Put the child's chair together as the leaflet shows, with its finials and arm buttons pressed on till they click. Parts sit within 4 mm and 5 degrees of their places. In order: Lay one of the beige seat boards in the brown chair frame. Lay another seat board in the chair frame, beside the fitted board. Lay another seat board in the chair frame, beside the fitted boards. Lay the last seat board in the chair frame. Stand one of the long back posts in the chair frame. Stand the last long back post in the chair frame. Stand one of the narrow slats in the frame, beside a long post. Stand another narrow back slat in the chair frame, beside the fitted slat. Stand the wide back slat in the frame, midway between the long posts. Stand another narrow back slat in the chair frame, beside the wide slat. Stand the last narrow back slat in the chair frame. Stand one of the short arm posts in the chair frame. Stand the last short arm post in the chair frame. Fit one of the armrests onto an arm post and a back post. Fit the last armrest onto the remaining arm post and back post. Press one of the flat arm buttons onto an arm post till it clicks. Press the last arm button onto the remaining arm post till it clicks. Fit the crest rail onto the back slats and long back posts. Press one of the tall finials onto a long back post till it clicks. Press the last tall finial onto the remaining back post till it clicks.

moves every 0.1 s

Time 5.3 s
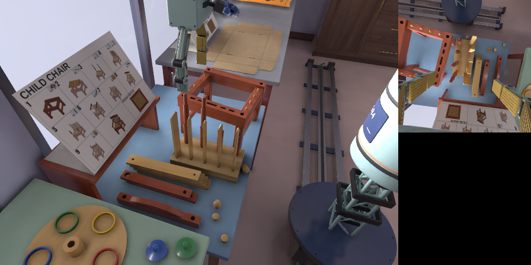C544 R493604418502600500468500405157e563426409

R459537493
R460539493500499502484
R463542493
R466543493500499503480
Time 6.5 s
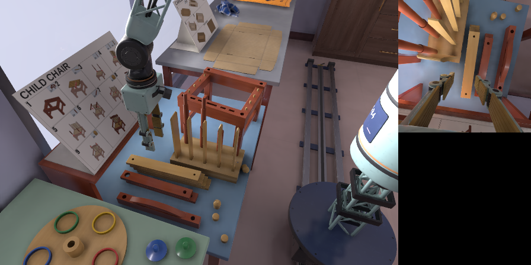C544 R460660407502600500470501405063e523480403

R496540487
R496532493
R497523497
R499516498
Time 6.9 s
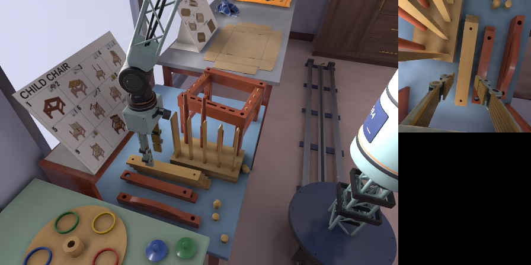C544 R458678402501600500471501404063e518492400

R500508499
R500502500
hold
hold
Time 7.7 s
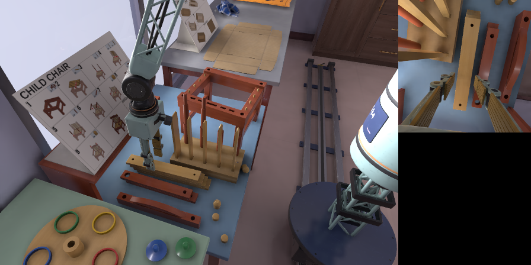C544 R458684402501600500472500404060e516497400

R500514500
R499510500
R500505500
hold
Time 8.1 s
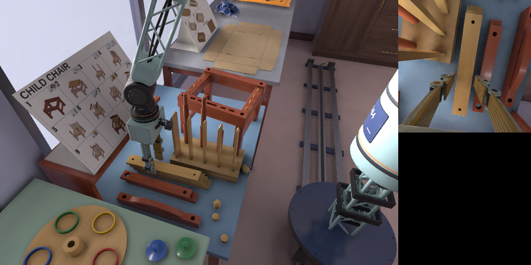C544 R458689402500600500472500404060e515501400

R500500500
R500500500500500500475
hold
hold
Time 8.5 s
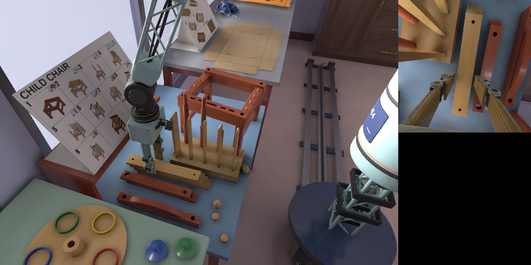C544 R458689402500600500472500404058e515501400

hold
hold
hold
hold
hold
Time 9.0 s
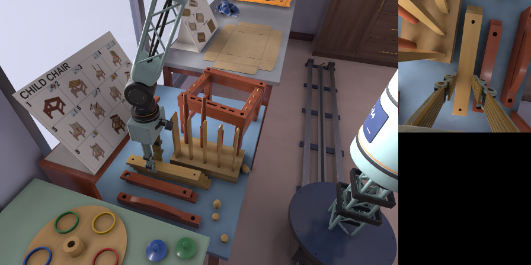C544 R458689402500600500472500404045e515501400

R500492500
R502481499
R507467495
R513457491500501500500
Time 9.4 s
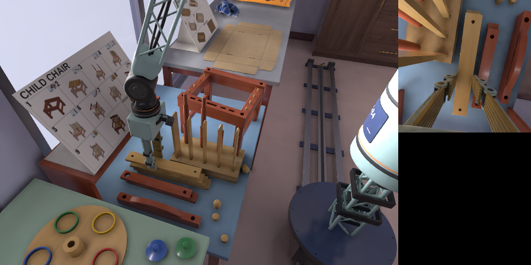C544 R459681401499600500472500404045e517493400

R520452488
R525451487500501498500
R529453487
R530452489500501497500
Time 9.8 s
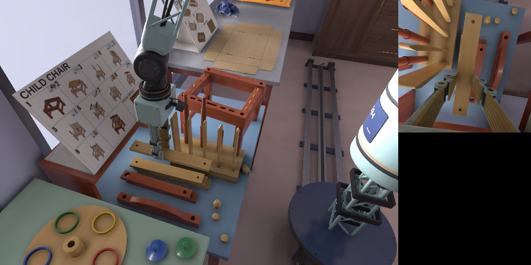C544 R469661396497600500470500404045e526472396

R531453492
R532454495499501497500
R532454501
R532454507500501497500
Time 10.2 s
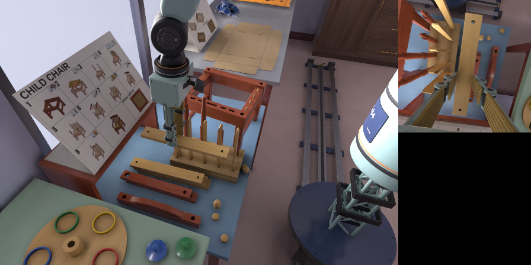C544 R483641394497600500469499405045e539451394

R531457517500502497500
R529460525500502497500
R526467536500502497500
R523473544500502497500
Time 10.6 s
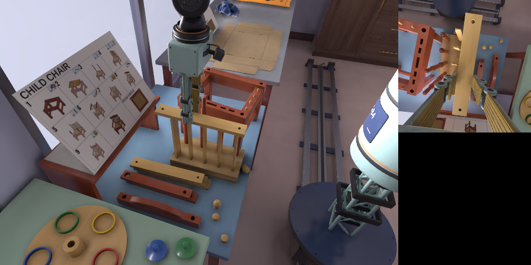C544 R495623404498600500467499406045e553435401

R518481550500502498500
R515488554500502498500
R513494556501502498500
R511499557
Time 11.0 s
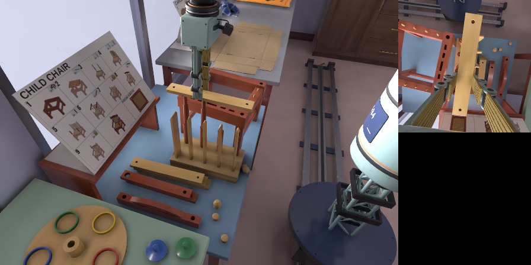C544 R502618426499600498464498407045e560430417

R511503556502502499500
R510506557
R511510556502502500500
R512512555502502500500
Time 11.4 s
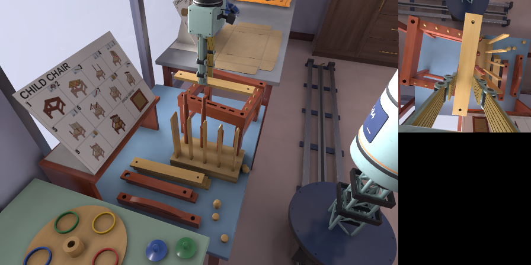C544 R507620450500600498462498407045e562432433

R514516554502502500500
R516517554502502499500
R517520552502502500500
R519522550502503500500
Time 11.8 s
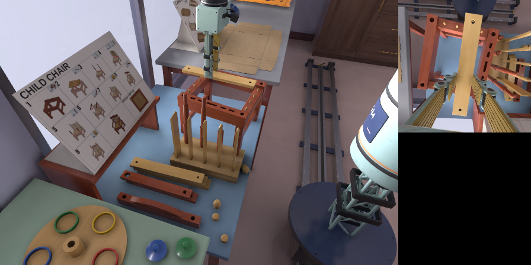C544 R513627472500600498460498408045e563438449

R523524546
R525525541502502499500
R524522532502502499500
R521519524501503500500
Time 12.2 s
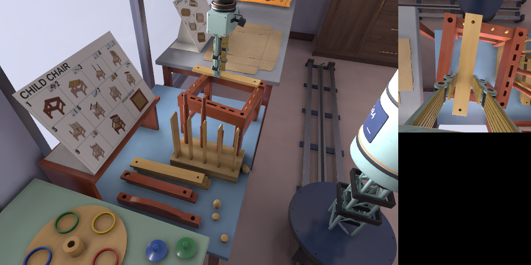C544 R523637489500600499457499410045e564445464

R517515515
R512512509501502499500
R506507504
hold
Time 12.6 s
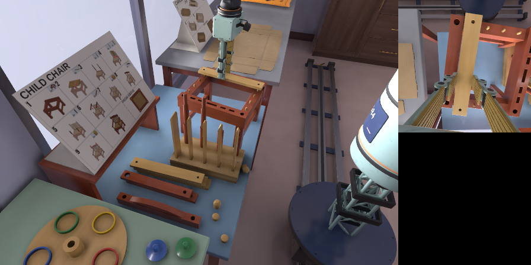C544 R528642494500600499454499411045e565448469

hold
R500499500
R500500500
R501503499
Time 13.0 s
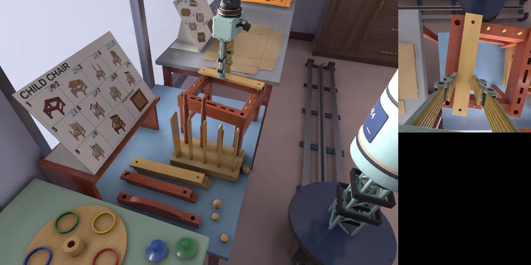C544 R529642494500600500454500411045e564448469

R502506498501501501500
R501508499
R501508499
R500506500
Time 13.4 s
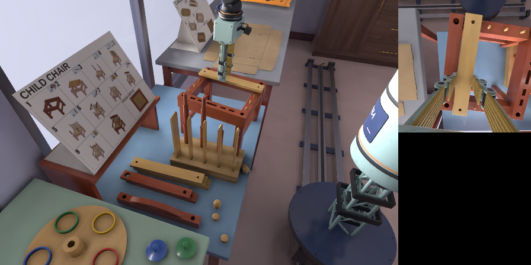C544 R529645493499600501454500411045e563450470

hold
hold
R500500500500500500513
R500500500
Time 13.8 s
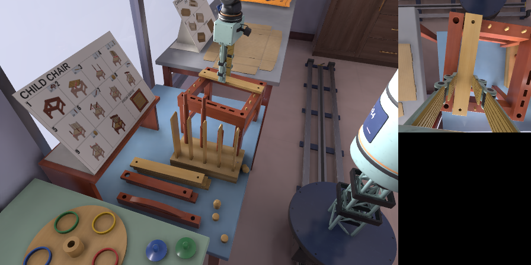C544 R529646493499600501454500411045e563450470

hold
hold
hold
hold
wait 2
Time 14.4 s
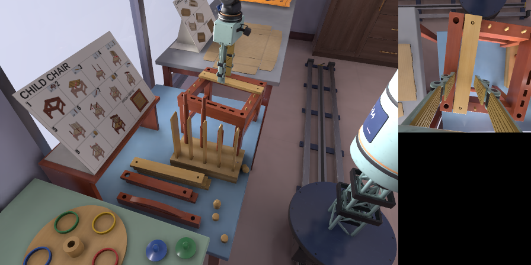C544 R529646493499600501454500411058e563450470

R496495497
R490490493
R477488485500499500500
R465490478
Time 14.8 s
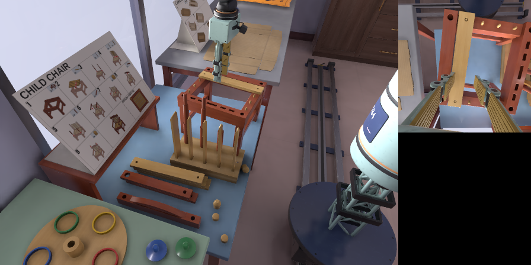C544 R522642489499600501454500411058e562449466

R457492472500499500500
R455493469500498500500
R455494467
R456496466499498501500
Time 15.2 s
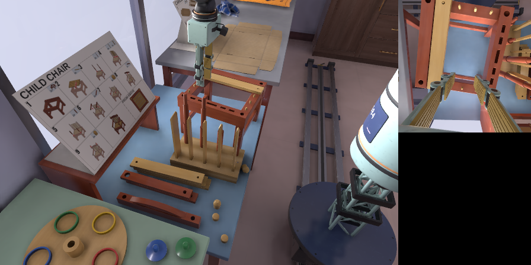C544 R503639475501600501456501410058e553450453

R458497465499498501500
R458499464499498501503
R459501462499498501503
R461503461499498502500
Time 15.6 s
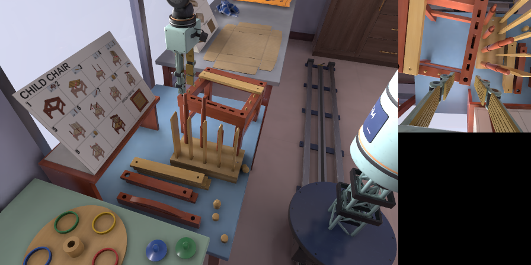C544 R485639460501600501459501409061e545454440

R464507458499498502500
R467510456499497502500
R470514456
R475518455499498501500
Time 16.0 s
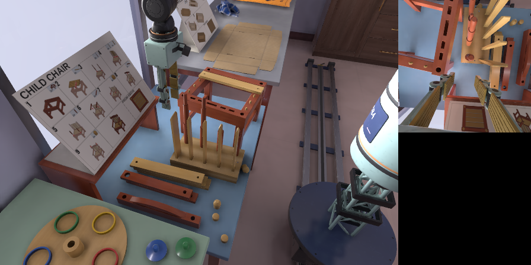C544 R472643441501600501462501408061e537460427

R479523455499497501500
R482527455499497502500
R485531456499498502500
R487534458499498502500
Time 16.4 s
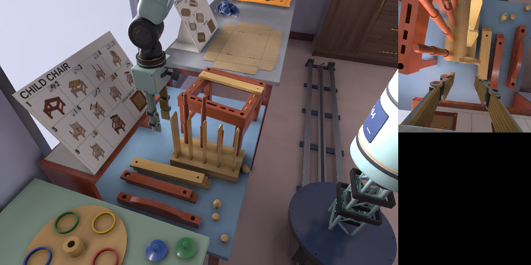C544 R464655422501600501465501406061e528471414

R490537460499498502500
R492540463499497502500
R492542468
R494541473499498501500
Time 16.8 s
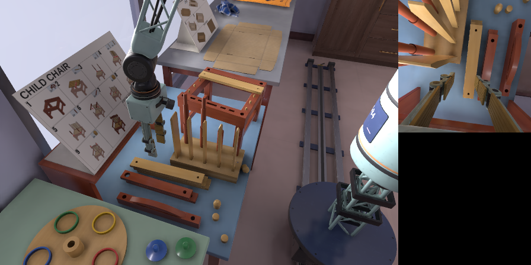C544 R460672406501600501468501405061e521484404

R496535481499498501500
R498528489499498502500
R499521495499498502500
R499515498
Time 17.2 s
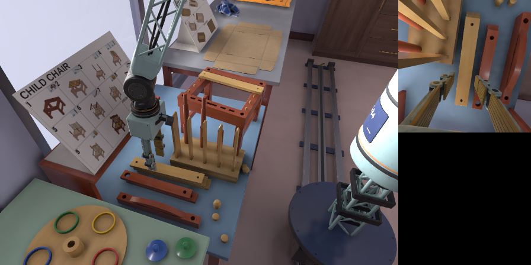C544 R459683402501600501471501404061e516495400

R500508500499499501500
hold
R500500500
hold
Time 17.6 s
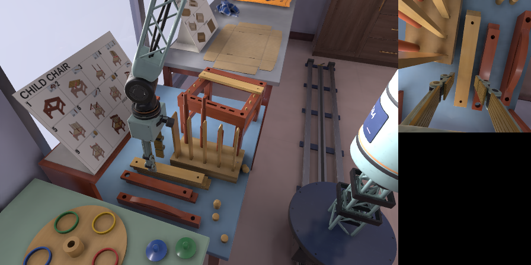C544 R459685402500600500472500404061e516497400

hold
hold
R500504500500500500497
R500508501500500500494
R500512501
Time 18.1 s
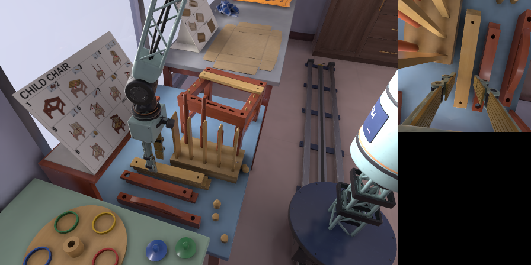C544 R459687402500600500472500404055e515498400

R500513500
R500512500
R500509500
hold
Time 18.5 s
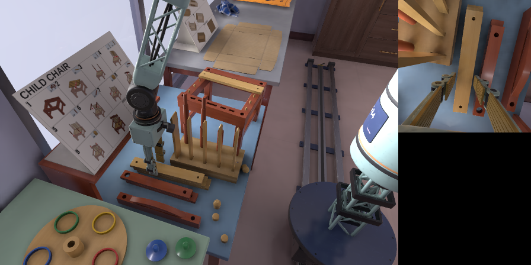C544 R459691402500600500472500404055e514503400

R499501500
hold
R500500500500500500479
hold
hold
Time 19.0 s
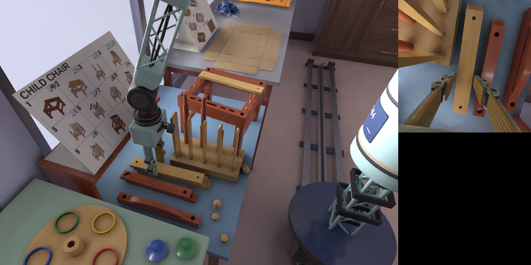C544 R459692402500600500472500404052e514503400

hold
hold
hold
hold
hold
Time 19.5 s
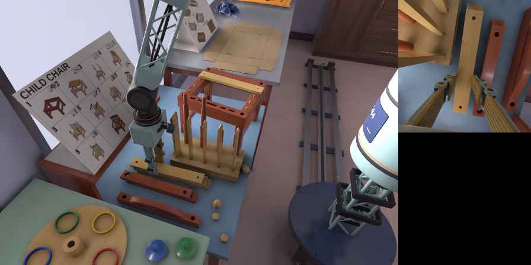C544 R459692402500600500472500404045e514503400

R500492499
R501483497
R504471489500501500500
R507463481
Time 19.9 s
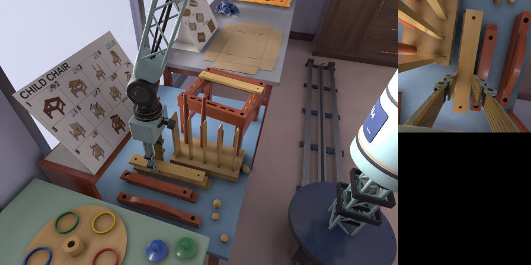C544 R460683399499600500471500404045e516496399

R509455477500502499500
R511452479500502498500
R513451483
R515450489500502497500
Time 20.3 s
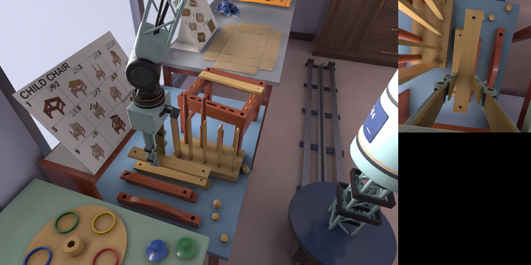C544 R465662390498600501469500405045e524478392

R517449497499503498500
R518449503
R519451512499502498500
R520454519500503497500
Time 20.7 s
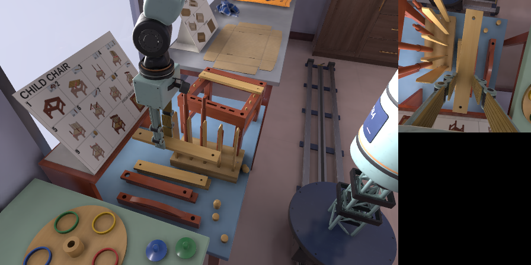C544 R473641393498600500465499406045e535458393

R521458527
R521462533500502498500
R521467538500502498500
R522472541500502498500
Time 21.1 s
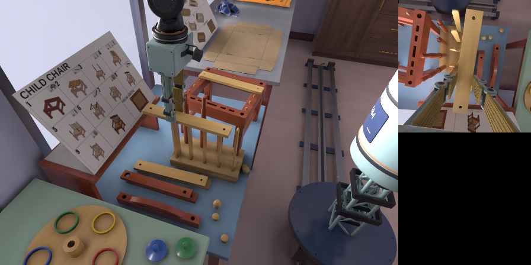C544 R482625407498600499463499407045e546443402

R522477545501502498500
R522482548501502498500
R522487549501502498500
R522490550501502498500
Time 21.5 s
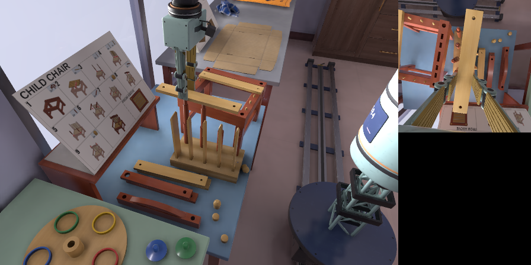C544 R491618427499600499460499408045e554435415

R523494550501502498500
R522499551
R522503550501502499500
R523506550
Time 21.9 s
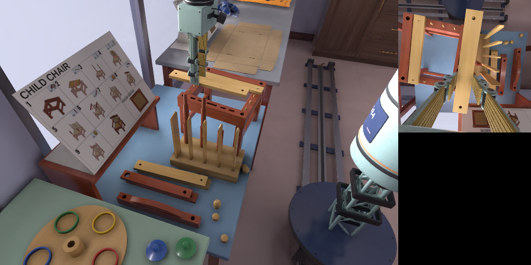C544 R499618446499600499458499409045e560433429

R524510549
R523515548502501499500
R524519545502502499500
R524523543501502499500
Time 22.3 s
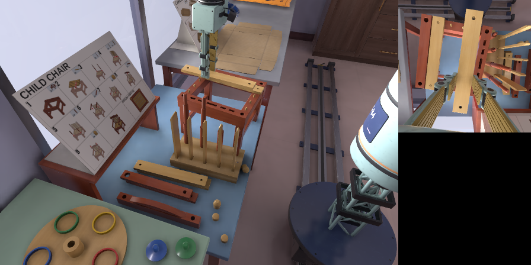C544 R511625468499600499456499410045e562436444

R523527539
R522529534501501499500
R518528526502502499500
R514524518
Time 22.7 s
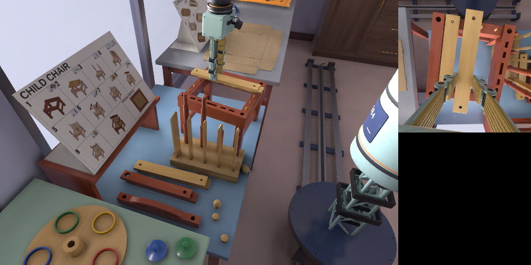C544 R519637481500600499454499411045e561444457

R509519510
R506515506
R503508502501501500500
hold
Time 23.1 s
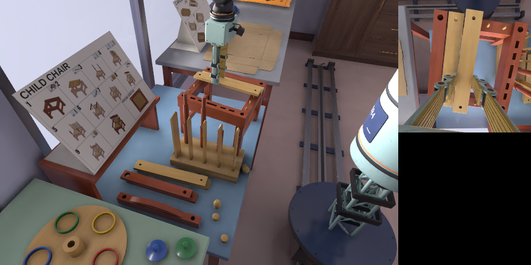C544 R521642483500600500453500412045e559448461

hold
hold
R500504500
R500508500
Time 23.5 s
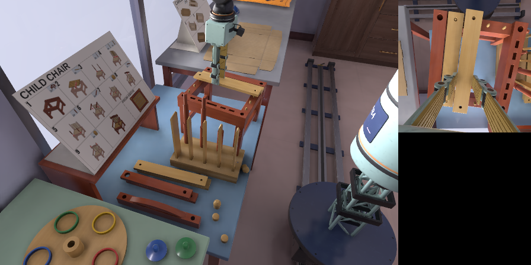C544 R521643483500600500453500412045e559448461

R500510500500499500500
R500509500
R500505500
hold
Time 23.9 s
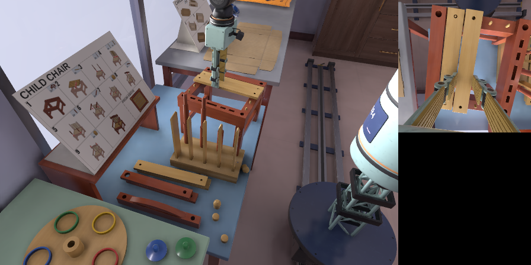C544 R521646483500600500454500411045e557451462

hold
hold
R500500500499500500513
hold
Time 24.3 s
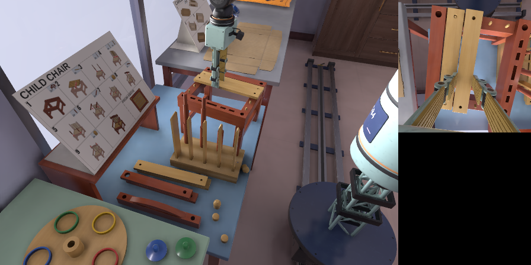C544 R521646483500600500454500411045e557451462

R500500500500500500500
hold
hold
hold
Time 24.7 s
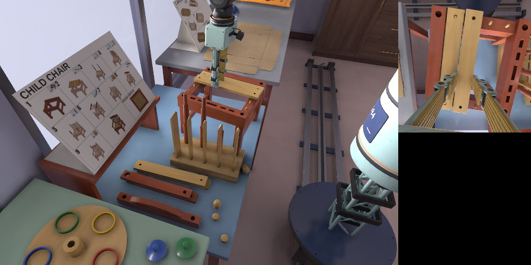C544 R521646483500600500454500411048e557451462

hold
hold
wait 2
R497494498
R492487494
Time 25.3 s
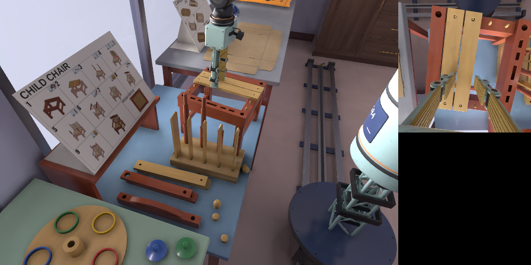C544 R521646483500600500454500411058e558451462

R481482486500499500500
R470482478500498500500
R461484473500497499500
R458487471500497499500
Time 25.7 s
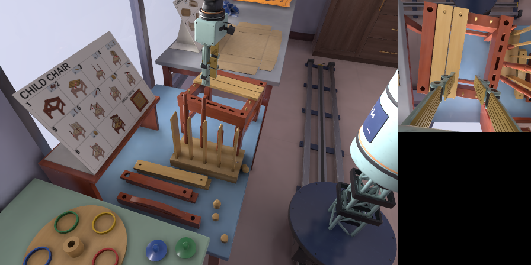C544 R509637475500600500456500410058e555447452

R455492471500497500500
R455496471499496501503
R455502469499496501500
R458507468499496501500
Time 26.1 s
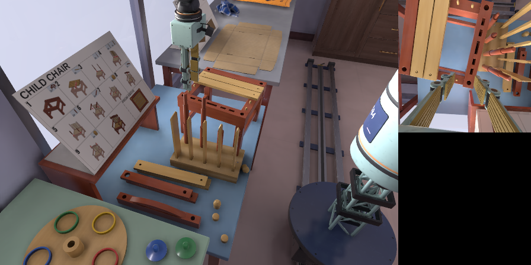C544 R490635462501600501461501408060e547451440

R463511463499497502500
R467512460499497502500
R472513455500497502500
R476514453500497502500
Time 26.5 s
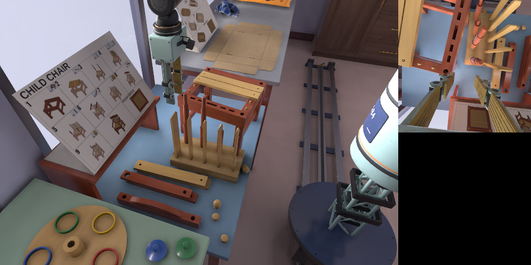C544 R476640447502600500465501406061e538458428

R480515452
R482517452499498502500
R484521453
R485524455499498501500
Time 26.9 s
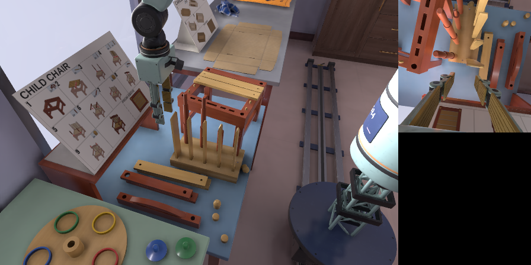C544 R468646427501600501468501405061e531465414

R486531458
R489537462499499501500
R491542469498499502500
R492546475498499502500
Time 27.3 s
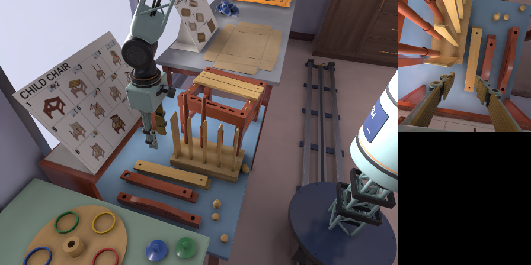C544 R462663408502600501470501405061e523478403

R495544483499499502500
R497538490
R499528495
R499521498
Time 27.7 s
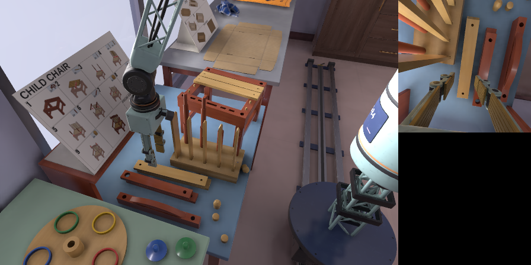C544 R460679402501600501471501404061e518492400

R500517499
R500515500
R500514499
R500513499
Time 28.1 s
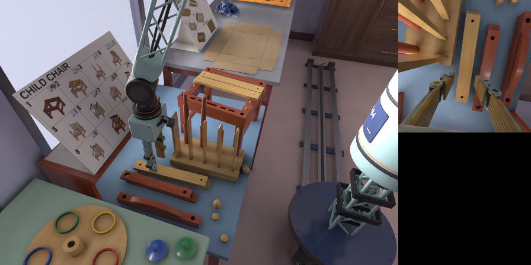C544 R460686402500600500471500404061e516497400

R500508500
hold
hold
hold
